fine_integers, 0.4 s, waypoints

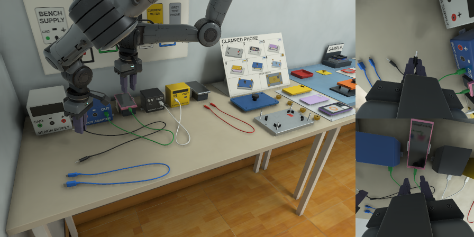R 438 -43 147, 14 -10 -99, -60 -80 0, 29. L 541 173 78, 17 -2 -98, -3 -100 1, 10. Base. Camera 84 792 543, 15 -84 -52, -98 -18 1
43845,-4287,14699,29222,-9655,2521,2887,54133,17276,7792,31120,-430,2747,971,0,0,0

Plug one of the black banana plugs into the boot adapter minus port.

43838,-4293,14697,29221,-9656,2520,2887,54792,14991,8552,29963,-7014,2741,14,-3,12,4
